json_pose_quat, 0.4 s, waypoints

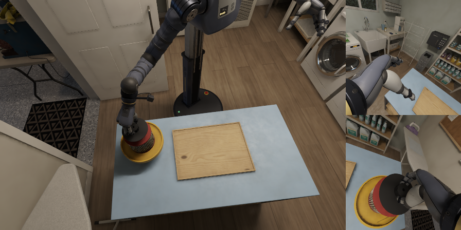R 260 -701 1098, 0 0 -100, 55 -83 0, 33, tips 15 23 124, 24 71 125, 6 70 125, -10 43 56, -22 42 51. L 479 72 1380, 39 -65 -65, -88 -47 -5, 96, tips 15 12 123, 21 -106 124, 4 -106 125, -13 -107 122, -28 -104 102. Base. Camera 702 -729 1863, -43 25 -87, 60 80 -6
{"right": {"position": [0.260, -0.701, 1.098], "rotation": [0.001, 0.957, 0.290, 0.001], "gripper": 0.033, "thumb": [0.015, 0.023, 0.124], "index": [0.024, 0.071, 0.125], "middle": [0.006, 0.070, 0.125], "ring": [-0.010, 0.043, 0.056], "little": [-0.022, 0.042, 0.051]}, "left": {"position": [0.479, 0.072, 1.380], "rotation": [0.193, 0.773, -0.479, 0.369], "gripper": 0.096, "thumb": [0.015, 0.012, 0.123], "index": [0.021, -0.106, 0.124], "middle": [0.004, -0.106, 0.125], "ring": [-0.013, -0.107, 0.122], "little": [-0.028, -0.104, 0.102]}, "base": [0.000, 0.000, 0.000]}

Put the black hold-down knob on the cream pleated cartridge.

{"right": {"position": [0.260, -0.700, 1.077], "gripper": 0.018, "thumb": [0.018, 0.051, 0.115], "index": [0.022, 0.056, 0.121], "middle": [0.006, 0.058, 0.121], "ring": [-0.011, 0.043, 0.056], "little": [-0.021, 0.041, 0.052]}}
